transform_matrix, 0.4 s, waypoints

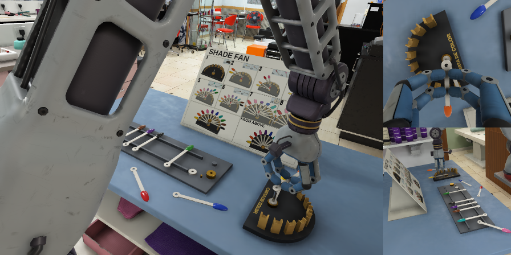R 773 -177 60, 0 0 -100, 34 94 0, 4, tips 18 -10 130, 18 10 130, -18 10 130, -18 -10 130. Base. Camera 267 -215 437, 76 45 -48, 54 -84 6
matrix: -0.941 0.339 0.004 0.773 0.339 0.941 -0.004 -0.177 -0.006 -0.003 -1.000 0.060; gripper: 0.004; thumb: 0.018 -0.010 0.130; index: 0.018 0.010 0.130; middle: -0.018 0.010 0.130; ring: -0.018 -0.010 0.130
base: 0.000 0.000 0.000

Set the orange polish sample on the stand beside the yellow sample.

matrix: -0.941 0.340 0.005 0.773 0.340 0.941 -0.005 -0.177 -0.006 -0.003 -1.000 0.055; gripper: 0.000; thumb: 0.018 0.001 0.122; index: 0.018 -0.010 0.116; middle: -0.018 -0.011 0.116; ring: -0.018 0.010 0.116
